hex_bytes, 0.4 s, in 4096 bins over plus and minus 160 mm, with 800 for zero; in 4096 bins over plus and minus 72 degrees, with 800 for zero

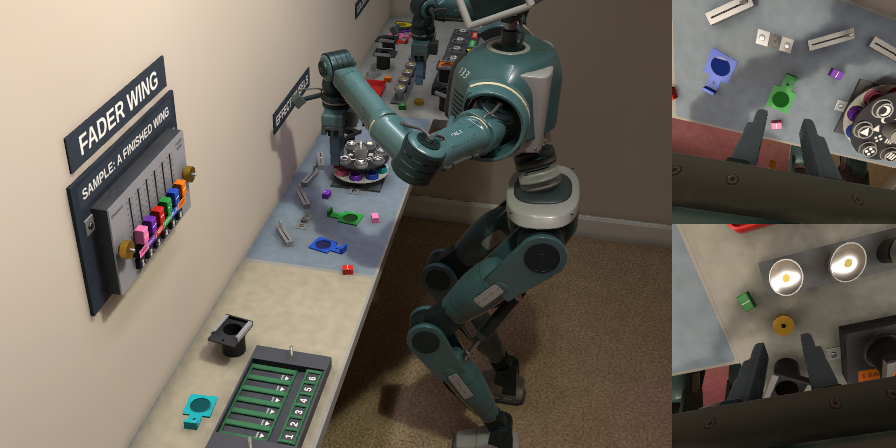R 241 940 2322, 0 100 0, 23 0 97, 36. L 0 862 1683, 0 100 0, 20 0 98, 36. Base. Camera 1885, 0 53 85, 100 0 0

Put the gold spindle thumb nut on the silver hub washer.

800800800800800800AB78266A97ED7FA80D7F2ACA800800800
